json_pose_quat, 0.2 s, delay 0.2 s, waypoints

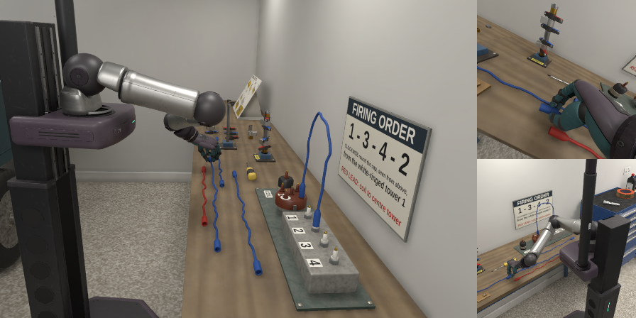R 364 415 849, 11 31 -94, 97 17 17, 9, tips 15 33 124, 24 57 126, 6 58 125, -9 41 57, -22 41 52. Base. Camera 525 -989 1329, -3 95 -32, 100 5 5
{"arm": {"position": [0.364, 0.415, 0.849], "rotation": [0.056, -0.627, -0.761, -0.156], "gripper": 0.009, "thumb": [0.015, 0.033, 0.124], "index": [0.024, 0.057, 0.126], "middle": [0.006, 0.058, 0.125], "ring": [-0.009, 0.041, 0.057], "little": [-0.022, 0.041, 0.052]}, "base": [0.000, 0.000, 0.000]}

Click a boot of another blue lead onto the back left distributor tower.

{"arm": {"position": [0.380, 0.315, 0.868], "rotation": [0.013, -0.627, -0.769, -0.124], "gripper": 0.000, "thumb": [0.019, 0.062, 0.111], "index": [0.020, 0.042, 0.119], "middle": [0.005, 0.045, 0.118], "ring": [-0.010, 0.043, 0.056], "little": [-0.021, 0.041, 0.052]}}
